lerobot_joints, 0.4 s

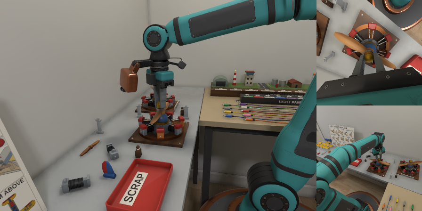R joints -49 -19 122 0 77 -49, 318 296 117, 0 0 -100, -99 -15 0, 26. Camera -307 548 341, 88 -34 -32, -37 -93 -3
{"j1.pos": -49.0, "j2.pos": -19.5, "j3.pos": 122.0, "j4.pos": 0.0, "j5.pos": 77.2, "j6.pos": -49.4, "grip.pos": 24}

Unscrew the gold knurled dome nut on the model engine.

{"j1.pos": -49.0, "j2.pos": -19.4, "j3.pos": 121.9, "j4.pos": -0.2, "j5.pos": 77.7, "j6.pos": -105.8, "grip.pos": 0}
